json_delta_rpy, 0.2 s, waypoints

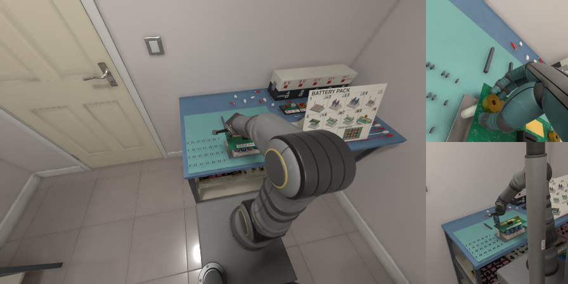R 450 -15 104, 0 0 -100, 96 -27 0, 31, tips 13 18 104, 17 62 105, 4 61 105. Base. Camera 12 146 651, 60 -11 -79, -18 -98 0

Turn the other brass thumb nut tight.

{"arm": {"position": {"x": 0.4, "y": -0.7, "z": -0.1}, "rotation": {"roll": -0.3, "pitch": 0.1, "yaw": 11.9}, "thumb": {"thumb_x": 0.1, "thumb_y": -0.8, "thumb_z": 0.0}, "index": {"index_x": 0.0, "index_y": 0.1, "index_z": 0.0}, "middle": {"middle_x": 0.0, "middle_y": 0.5, "middle_z": 0.0}}, "base": {"forward": 0.1, "left": 0.0, "turn_left": 0.0}}
